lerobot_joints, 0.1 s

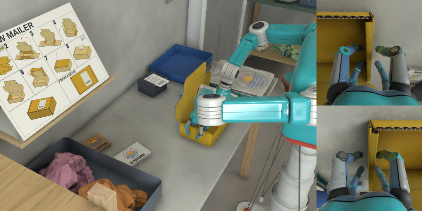R joints 71 35 -86 101 65 -73 47, 427 -100 842, 15 1 -99, 78 61 12, 41, tips 0 -28 122, 26 0 122, 0 27 122, -27 0 122. L joints 79 38 -94 97 73 -66 28, 460 133 851, 14 1 -99, -61 79 -8, 43, tips 0 28 123, 29 0 123, 0 -29 123, -29 0 123. Torso joints 484. Base. Camera 115 1286 1868, 33 -73 -59, -91 -42 1
{"right_j1.pos": 71.0, "right_j2.pos": 35.0, "right_j3.pos": -85.7, "right_j4.pos": 101.3, "right_j5.pos": 64.8, "right_j6.pos": -73.0, "right_j7.pos": 47.0, "right_grip.pos": 33, "right_thumb_x.pos": 0.0, "right_thumb_y.pos": -28.2, "right_thumb_z.pos": 122.0, "right_index_x.pos": 26.2, "right_index_y.pos": 0.0, "right_index_z.pos": 121.6, "right_middle_x.pos": 0.0, "right_middle_y.pos": 26.7, "right_middle_z.pos": 121.9, "right_ring_x.pos": -27.0, "right_ring_y.pos": 0.0, "right_ring_z.pos": 121.8, "left_j1.pos": 78.7, "left_j2.pos": 38.4, "left_j3.pos": -93.7, "left_j4.pos": 97.1, "left_j5.pos": 72.9, "left_j6.pos": -65.8, "left_j7.pos": 27.8, "left_grip.pos": 34, "left_thumb_x.pos": 0.0, "left_thumb_y.pos": 28.1, "left_thumb_z.pos": 122.6, "left_index_x.pos": 28.7, "left_index_y.pos": 0.0, "left_index_z.pos": 123.3, "left_middle_x.pos": 0.0, "left_middle_y.pos": -28.6, "left_middle_z.pos": 123.1, "left_ring_x.pos": -29.1, "left_ring_y.pos": 0.0, "left_ring_z.pos": 122.9, "t1.pos": 484.3, "forward.pos": 0.0, "left.pos": 0.0, "turn_left.pos": 0.0}

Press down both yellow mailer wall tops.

{"right_j1.pos": 73.9, "right_j2.pos": 35.5, "right_j3.pos": -83.3, "right_j4.pos": 99.1, "right_j5.pos": 73.7, "right_j6.pos": -76.0, "right_j7.pos": 39.4, "right_grip.pos": 21, "right_thumb_x.pos": 0.0, "right_thumb_y.pos": -18.2, "right_thumb_z.pos": 119.0, "right_index_x.pos": 11.2, "right_index_y.pos": 0.0, "right_index_z.pos": 116.6, "right_middle_x.pos": 0.0, "right_middle_y.pos": 12.7, "right_middle_z.pos": 116.9, "right_ring_x.pos": -12.0, "right_ring_y.pos": 0.0, "right_ring_z.pos": 116.8, "left_j1.pos": 80.1, "left_j2.pos": 39.9, "left_j3.pos": -91.0, "left_j4.pos": 97.0, "left_j5.pos": 80.6, "left_j6.pos": -69.3, "left_j7.pos": 26.4, "left_grip.pos": 27, "left_thumb_x.pos": 0.0, "left_thumb_y.pos": 22.1, "left_thumb_z.pos": 120.7, "left_index_x.pos": 18.7, "left_index_y.pos": 0.0, "left_index_z.pos": 120.3, "left_middle_x.pos": 0.0, "left_middle_y.pos": -18.5, "left_middle_z.pos": 120.1, "left_ring_x.pos": -19.1, "left_ring_y.pos": 0.0, "left_ring_z.pos": 119.9, "t1.pos": 484.3, "forward.pos": 0.1, "left.pos": 0.0, "turn_left.pos": 0.0}
